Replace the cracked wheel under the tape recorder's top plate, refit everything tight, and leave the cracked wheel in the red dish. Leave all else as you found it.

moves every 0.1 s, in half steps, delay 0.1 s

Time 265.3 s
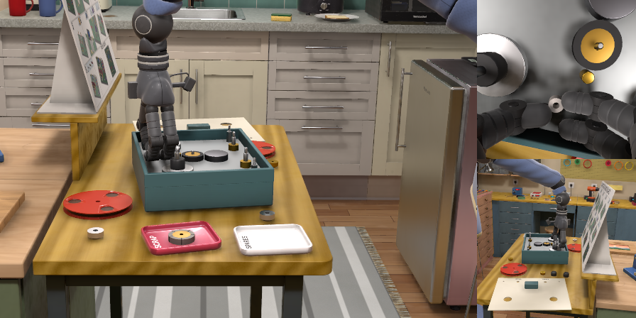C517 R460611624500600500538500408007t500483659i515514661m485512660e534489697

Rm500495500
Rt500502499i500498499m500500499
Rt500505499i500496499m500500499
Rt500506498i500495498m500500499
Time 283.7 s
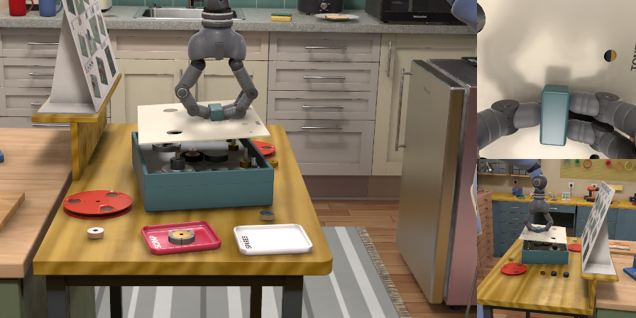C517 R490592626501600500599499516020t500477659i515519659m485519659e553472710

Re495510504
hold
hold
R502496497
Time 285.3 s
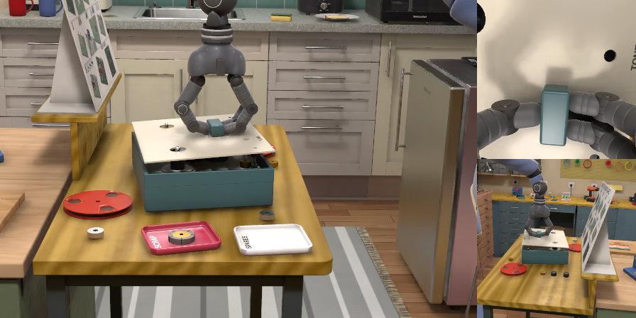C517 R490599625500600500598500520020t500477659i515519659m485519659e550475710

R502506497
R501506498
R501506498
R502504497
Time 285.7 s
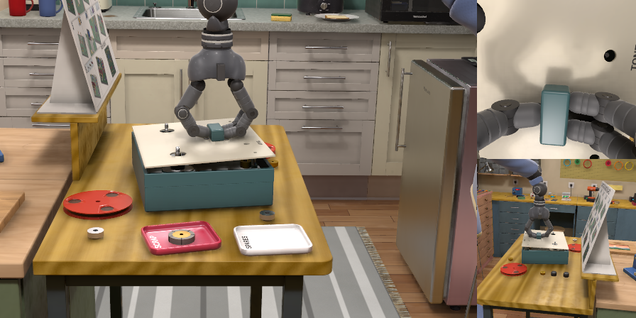C517 R490601625500600500598500520020t500477659i515519659m485519659e549477710

R502504497
R502504497
R501506498
R501506498
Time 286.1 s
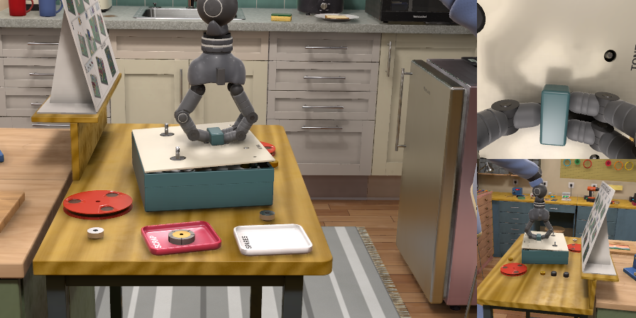C517 R490603625500600500598500520020t500477659i515519659m485519659e548478710

R502506497
R502504497e496504499
R502504497e496504499
Re497504500
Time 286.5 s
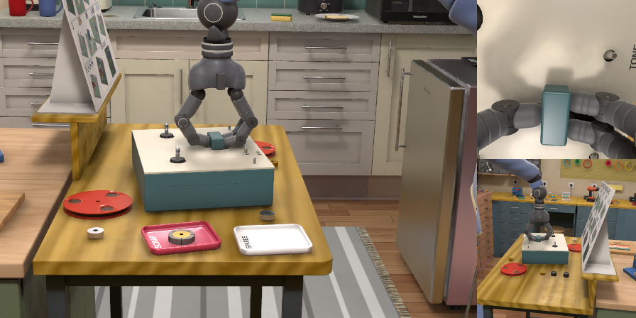C517 R490605625500600500598500520020t500477658i515519660m485519660e547479710

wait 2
R501502498t500507496i500494498m500494498
Rt500499500i500499500m500499500
R501500498t500498500i500501500m500501500
R501496498t500498500i500503500m500503500
R501476498t500497500i500504500m500504500
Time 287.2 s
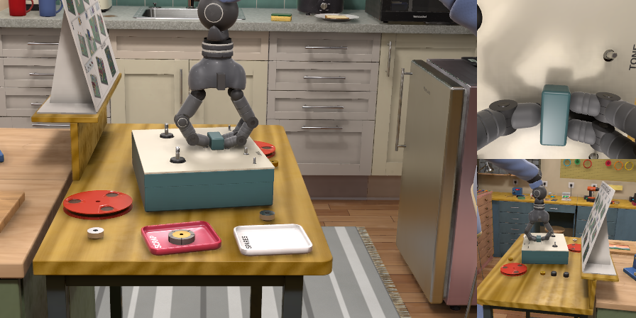C517 R490605625500600500598500520023t500475658i515520660m485520660e547479710

R498452503500504500500t500493501i500508500m500508500
R483436522500526500500t500494500i500507500
R465440546500552500500t500497500e523488520
R446462570500572500500e515504527
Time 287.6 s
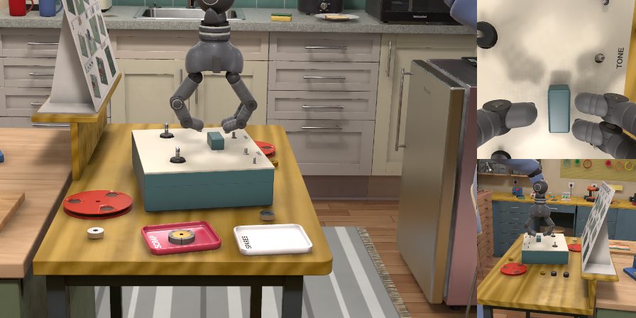C517 R488596628500600499600500508037t500469658i515528660m485528660e551476711

R435484581500580500500
R434498586501584498500
R434498586503584500500
R435498584503584502500e493530520
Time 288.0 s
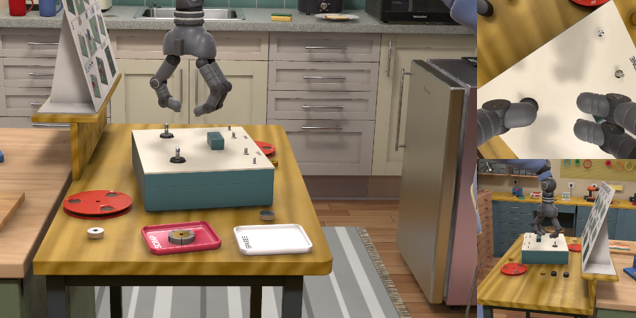C517 R474593646501600499587499451038t500469658i515529660m485529660e553479718

R435496584503584502500e493522512
R434496586502584501500e495504496
R433498584502584501500e490508493
R433498584502580501500e484522498
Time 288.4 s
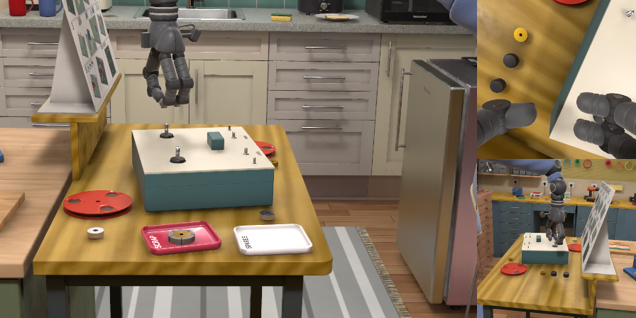C517 R460593664501600499543499410038t500469658i515529660m485529660e552482720

R435502584502570501500
R440524578503542502500
R450550565
R471574538
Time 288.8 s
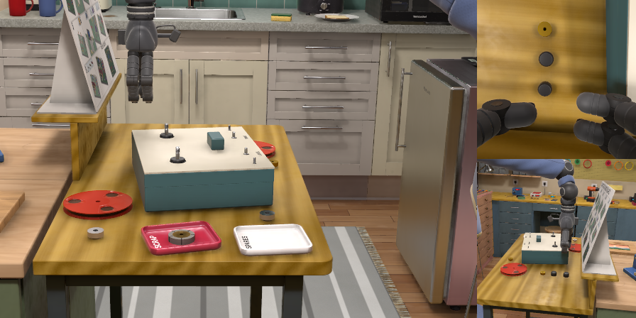C517 R446596681500600499503499400038t500469658i515529660m485529660e549488720

R487584513502498501500
R497574500e480546507
R501552498e486530505
R502524497
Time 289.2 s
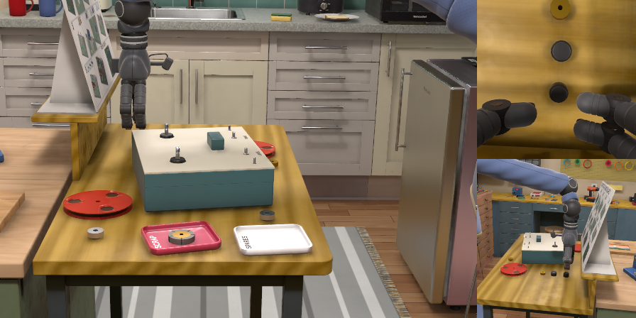C517 R443612685501600500504500400038t500469658i515529660m485529660e544498722

hold
hold
hold
R504514495t500502500i500499500m500499500
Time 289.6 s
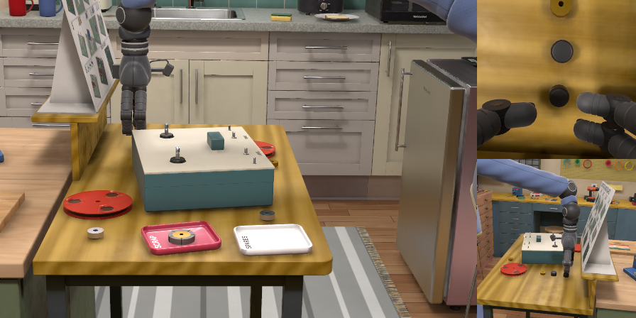C517 R443615685500600500504500400038t500469658i515529660m485529660e544499722

R505530496t500507498i500495498m500495498
R504538498t500502500i500499500m500499500
R503532500t500506498i500495498m500495498
R504526498t500500501i500499501m500499501
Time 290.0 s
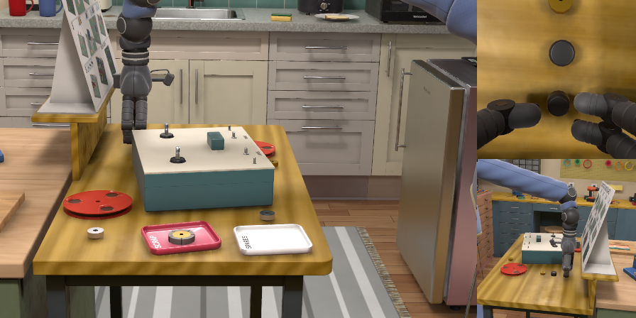C517 R444621685500600500504500400031t500473657i515526659m485526659e543502723

R502518497t500502500i500497500m500497500
Rt500499502i500500502m500500502
Rt500499501i500500501m500500501
R502496497
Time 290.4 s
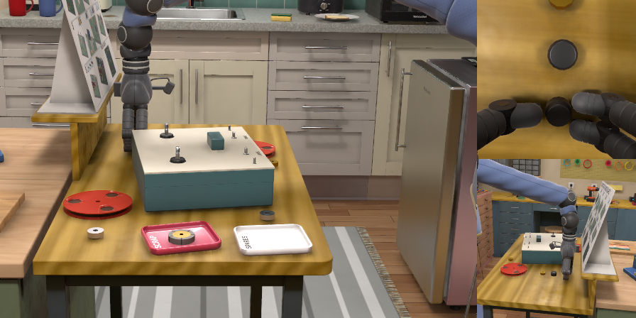C517 R444625685500600500504500400028t500474658i515524660m485524660e542505724

hold
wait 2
Rt500505500i500495500m500495500
hold
Ri500495500m500495500
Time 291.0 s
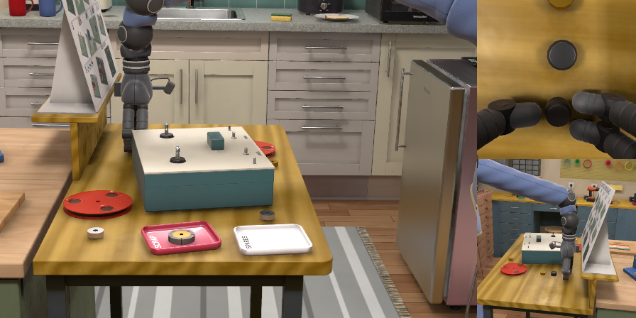C517 R444625685500600500504500400027t500474658i515524660m485524660e542505724

Rt500503500i500495500m500495500
Rt500498500i500500499m500495500
Rt500499499i500499499m500499499
R501498498t500501499i500498499m500499499
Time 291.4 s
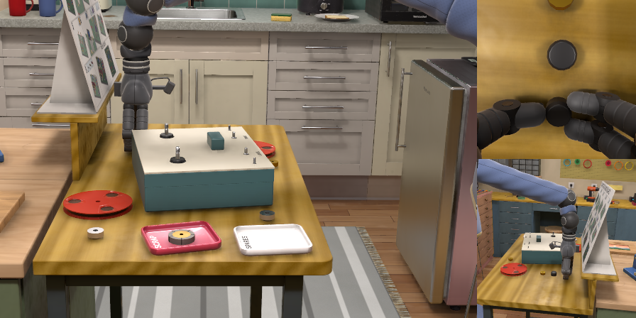C517 R444625685500600500504500400019t500478659i515520661m485519661e542505724

Rt500504498i500497499
Rt500503499i500498499
Rm500499499
hold
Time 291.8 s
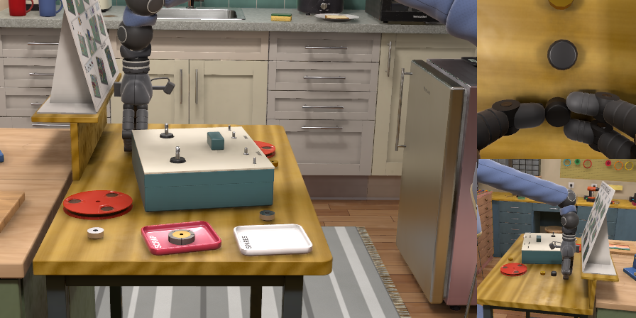C517 R444625685500600500504500400019t500478658i515519660m485519660e542505724

Rt500503499i500497499m500497499
hold
hold
hold
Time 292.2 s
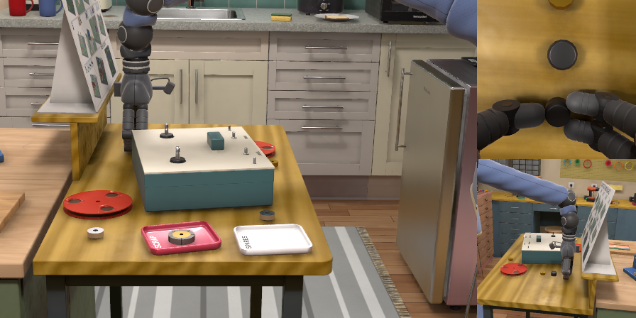C517 R444625685500600500504500400018t500478658i515519660m485518660e542505724

hold
hold
R501474498
R501448498e506476492
R502418497e510460487
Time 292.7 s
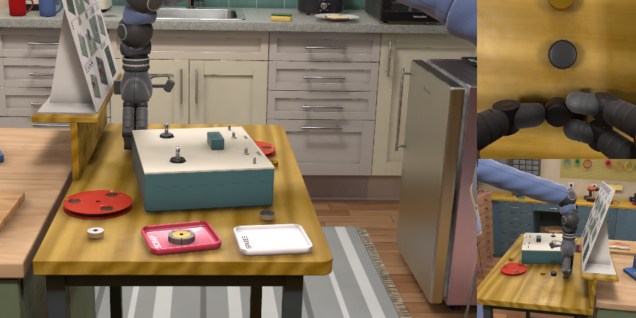C517 R444622685500600500504500400018t500478658i515519660m485518660e542504724

R502404497e512454484
R502392497e513452483
R506394495t500504499i500497499e515452481
R523404480e520454487
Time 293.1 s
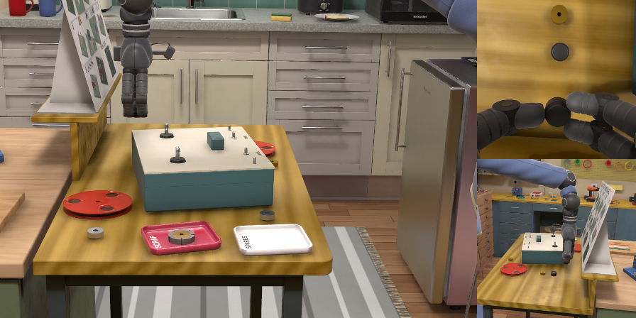C517 R444602685499600500504500400018t500478658i515519660m485518660e546493722

R545420464501496498500i500496499m500496499e527458498
R566448447500470500500t500504498m500496498e531464509
R579474437500442500500e533468513
R585492432501428498500t500505498i500495498m500495498e530472510
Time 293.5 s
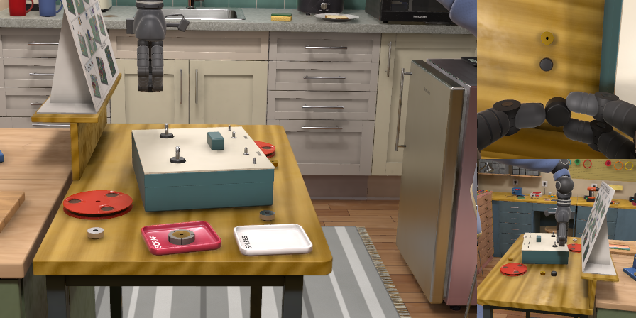C517 R454588677499600500518500402018t500478658i515519660m485518660e553483722

R586498430500424497500e527476508
R586500430500422497500e525476507
R585500432498422499500e524478505
R586498430498424499500e523478503
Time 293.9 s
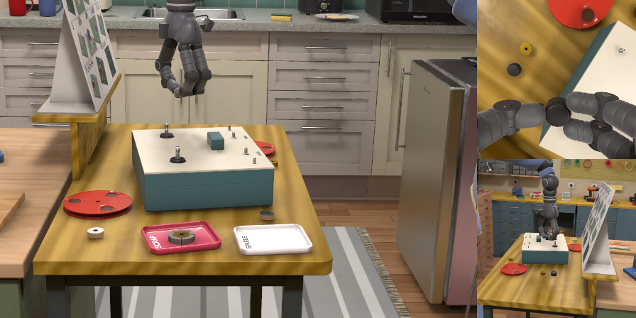C517 R472588663499600501567501426018t500478658i515518660m485518661e560477724

R585498432500424497500e518480499
R580496435500422497500e515478497
R572498439498422499500e512480494
R562500449498424499500e510482493
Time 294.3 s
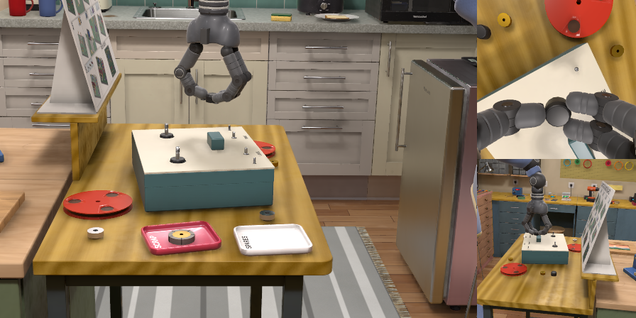C517 R489588650499600501596501472018t500478658i515518660m485518661e565471724

R549502459500428497500e508486493
R534502473500446497500e504494495
R520502480498468499500e501500498
R510502490498486499500
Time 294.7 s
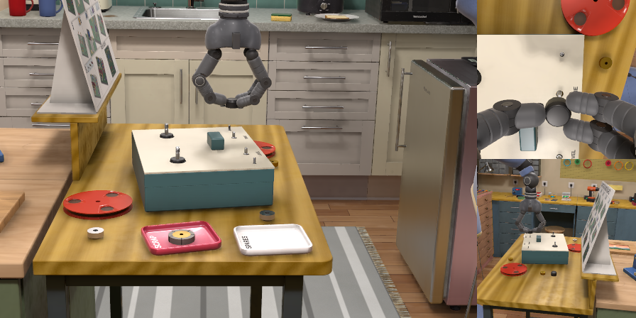C517 R498589643499600500599500517018t500478658i515518660m485518661e567467721

R505500496
hold
hold
R502514497
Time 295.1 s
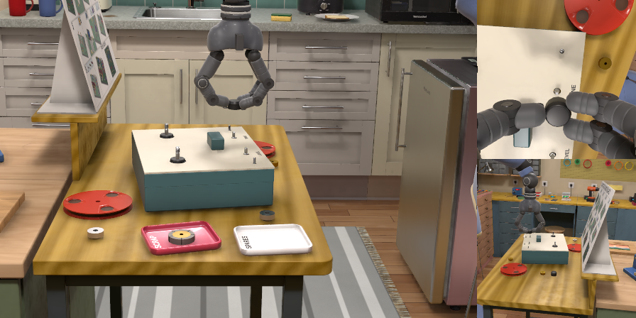C517 R498589642500600500598500520018t500478658i515518660m485518661e567466721

R502532497
R501542498
R500538497
R501530498
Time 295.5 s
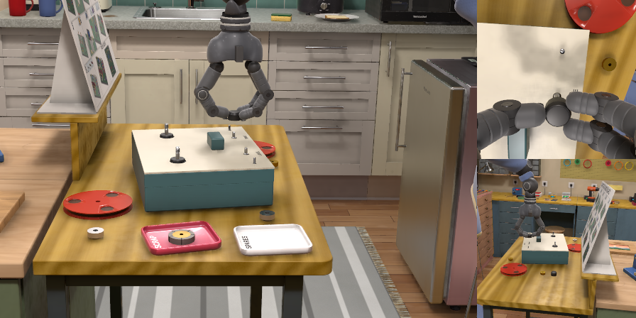C517 R498596642500600500598500520018t500478658i515518660m485518661e564470722

R502518497
R502508497
hold
hold
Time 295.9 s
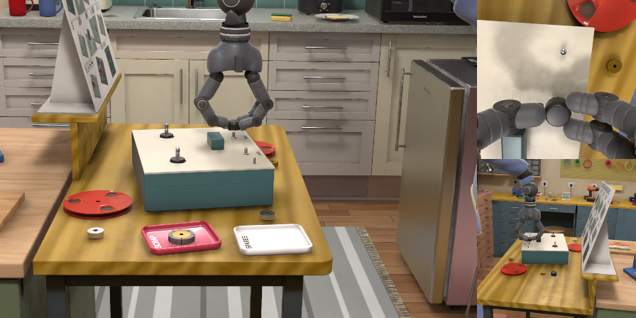C517 R498600642500600500598500520018t500478658i515518660m485518661e562472722

hold
R502500497
R502504497
R501508498
R501510498
R501508498
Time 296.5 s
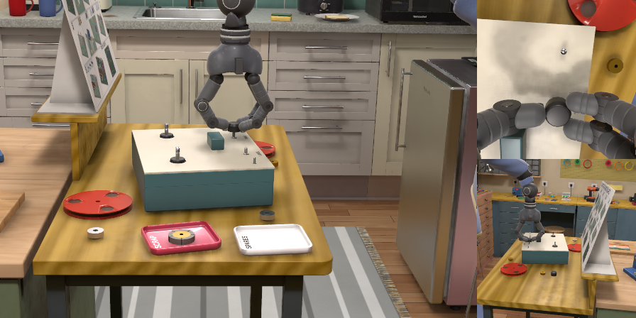C517 R498601642500600500598500520018t500478658i515518660m485518661e561473722

R502508497
R502508497
R502508497
R501506498
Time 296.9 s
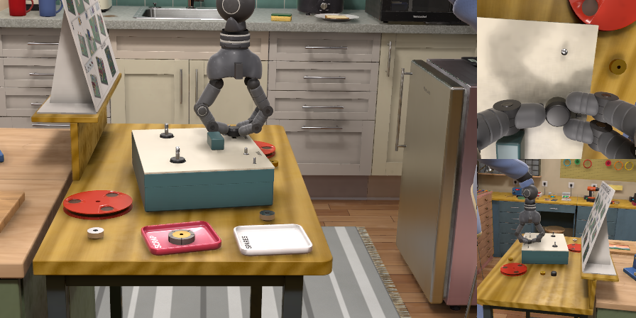C517 R498604642500600500598500520017t500478658i515518660m485518661e560475723

R501498498
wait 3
R502498497
Rt500504498i500496498m500496498
Rt500502499i500498499m500498499
R501500498t500499500i500501500m500501500
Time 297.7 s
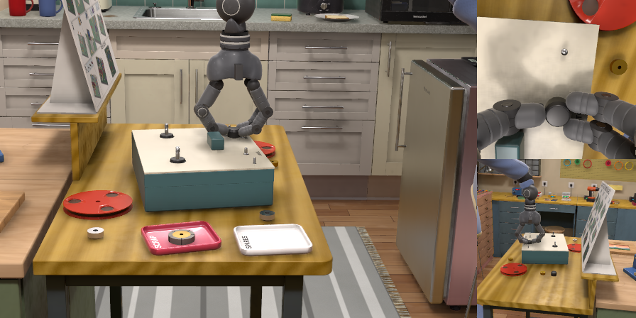C517 R498604642500600500598500520018t500478658i515518660m485518660e560475723

R501498498t500498500i500502500m500502500
R501496498t500497500i500503500m500504500
R502492497i500503500
R502490497t500498500
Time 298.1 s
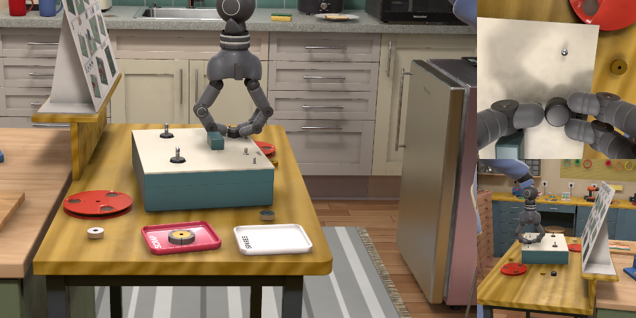C517 R498604642500600500598500520022t500476658i515520660m485520661e560475723

Rt500501500i500502500m500502500
Rt500501500
R501496498
hold
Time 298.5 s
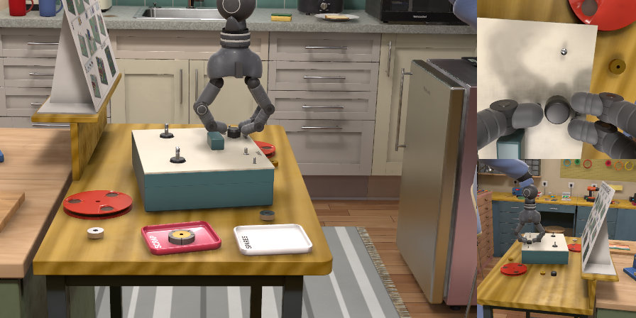C517 R498603642500600500598500520025t500476658i515523660m485523661e561474723

Rt500503501i500497500m500497500
R502498497t500505501i500495500m500494500
Rt500505500i500495500
Rt500499500i500495500m500494500
Ri500495500m500494500
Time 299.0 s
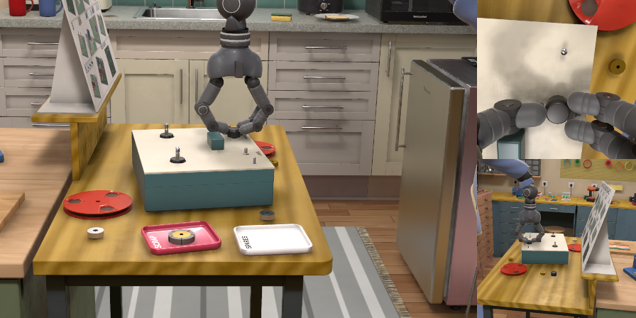C517 R498603642500600500598500520017t500479659i515519660m485519661e561474723

Ri500500499m500494499
Rm500494499
Rt500506497i500496498m500496497
Rt500512494i500490496m500492495
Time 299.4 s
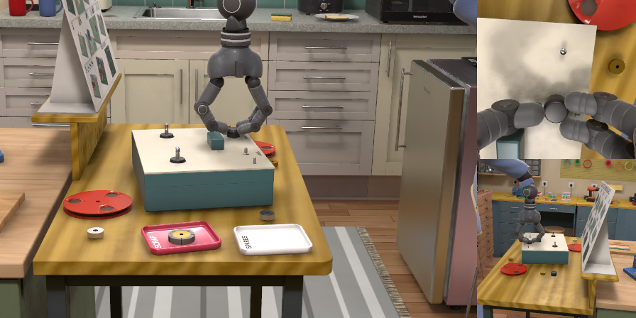C517 R499603642500600500598500520017t500477659i515518660m485514661e561474723

Rt500516491i500486494m500488492
Rt500517491i500485493m500487492
R501502498i500484492m500486492
R501508498
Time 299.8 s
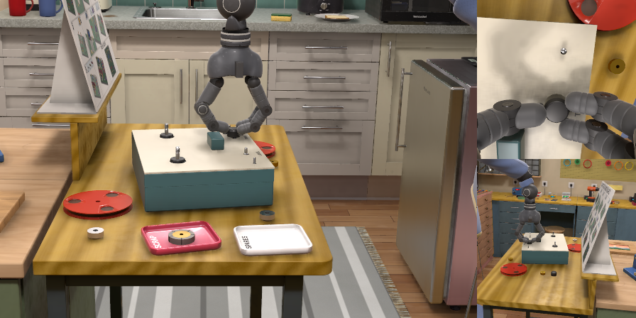C517 R499603642500600500598500520015t500478659i515518660m485514660e561474723

R501512498
R501516498t500517490
R501520498
R500524500
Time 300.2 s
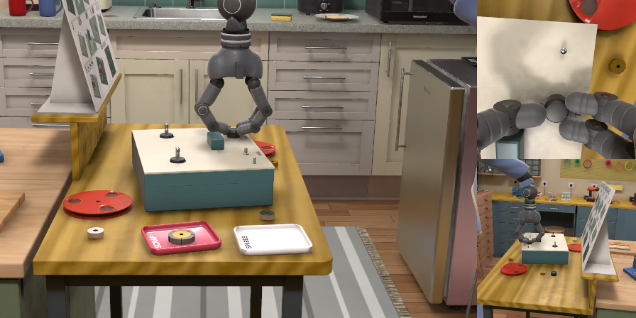C517 R499603642500600500598500520015t500478659i515518660m485514660e560475723

hold
hold
R500512500
R500504500
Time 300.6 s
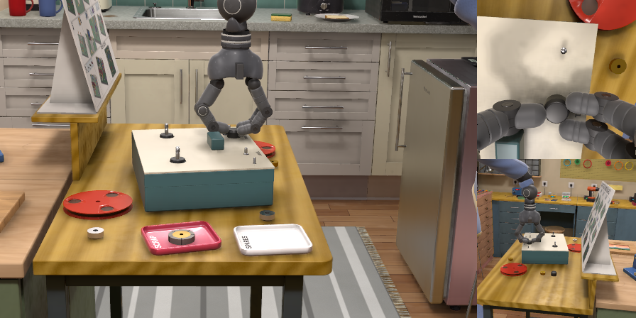C517 R499603642500600500598500520015t500478658i515518659m485514659e560475723

R500496500
R500492500
R500492500
R501492498
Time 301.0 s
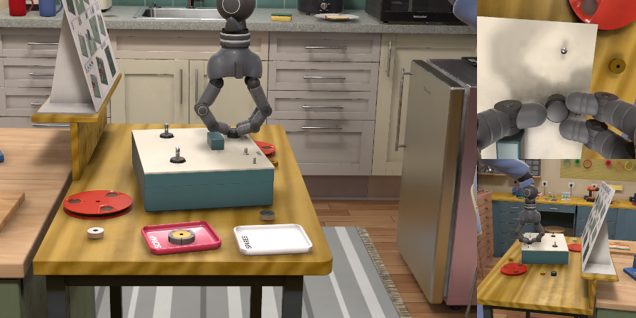C517 R499603642500600500598500520014t500479659i515518660m485514660e560475723

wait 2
R500492500t500509495i500491496m500493496
R500490500t500500499i500499500m500500499
Rt500498500i500502500m500502500
R500486500t500497500i500503500m500503500
R501472498500498500500t500495500i500505499m500504499e511484499
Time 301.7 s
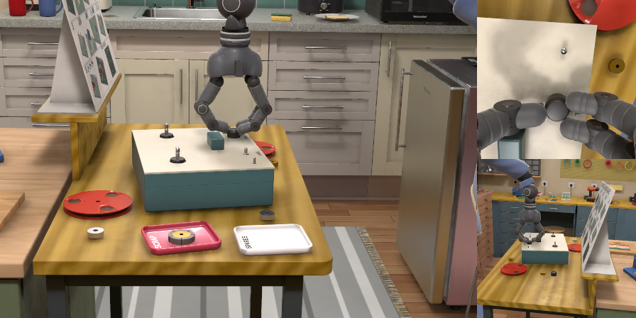C517 R498602642500600500598500520016t500478659i515519661m485515661e561475723

R498458503500490500500t500493500i500508500m500511499e518476496
R479452521500470500500t500492500i500509500m500514499e523478500
R457464546500450500500t500495500m500510500e519486505
R441480563500440500500e510498507
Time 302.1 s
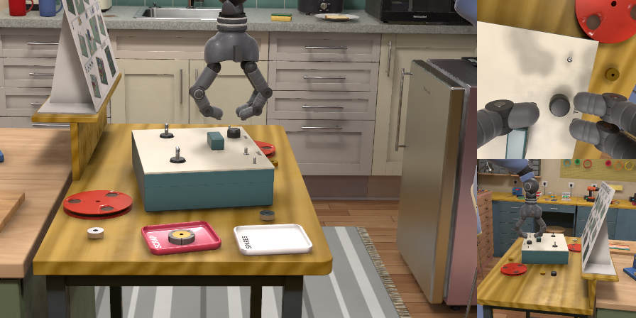C517 R496594645500600500594500534034t500470659i515527661m485527660e564470723

R434492570500440500500e494526521
R432498572502440501500e490530520
R433498574502438501500e490520510
R434496573502438501500e486528512
